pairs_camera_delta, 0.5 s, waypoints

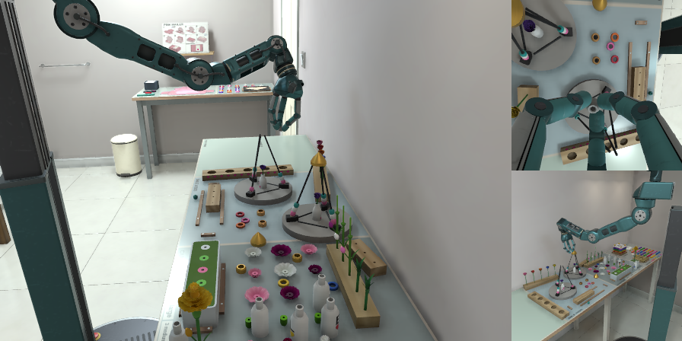R 77 -143 1247, -20 96 18, -87 -26 41, 11, tips 0 -16 152, 8 5 153, -14 8 154. Base. Camera 620, -3 -93 -36

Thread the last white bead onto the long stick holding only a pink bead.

position x=-35 y=-39 z=+101 rotation rx=+0.2 ry=-20.0 rz=-4.4 grip=-11 thumb thumb_x=+0 thumb_y=+4 thumb_z=-2 index index_x=-4 index_y=-2 index_z=-2 middle middle_x=+5 middle_y=-3 middle_z=-2 | base forward=+0 left=+0 turn_left=+0.0
